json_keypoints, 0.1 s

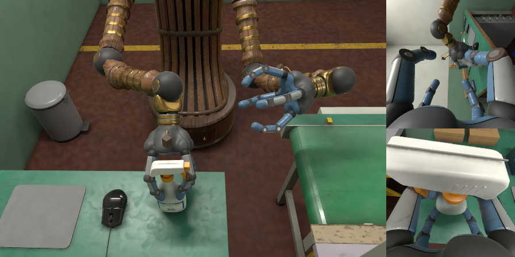R 1014 -5 105, 77 3 -64, -40 -76 -51, 74, tips 0 -33 177, 32 0 178, 0 61 177, -58 -1 177. L 807 218 229, 34 -94 1, -66 -25 -71, 100, tips 0 60 179, 60 0 179, 0 -60 179, -60 0 179. Camera 1348 86 801, -62 -4 -78, -3 100 -3
{"right": {"points": [921.7, -8.6, 181.9, 1032.5, 30.9, 129.1, 995.0, -41.2, 80.9], "thumb": [0.0, -32.9, 176.6], "index": [32.4, 0.3, 177.6], "middle": [0.3, 61.2, 177.1], "ring": [-57.6, -1.1, 176.7]}, "left": {"points": [766.2, 330.5, 228.5, 767.6, 202.8, 187.1, 847.3, 232.7, 271.9], "thumb": [0.0, 60.0, 179.0], "index": [59.6, 0.0, 178.9], "middle": [0.0, -59.7, 178.8], "ring": [-60.1, -0.1, 178.9]}}

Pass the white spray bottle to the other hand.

{"right": {"points": [922.1, -6.8, 180.3, 1030.0, 27.0, 123.8, 998.3, -34.0, 83.2], "thumb": [0.0, -30.7, 175.7], "index": [24.6, -1.2, 174.3], "middle": [-5.3, 42.8, 173.1], "ring": [-42.1, 6.8, 172.7]}, "left": {"points": [766.3, 330.4, 228.5, 767.6, 202.7, 187.0, 847.3, 232.6, 271.9], "thumb": [0.0, 60.4, 178.9], "index": [59.5, -0.1, 179.0], "middle": [-0.3, -59.3, 179.0], "ring": [-60.4, -0.1, 178.8]}}
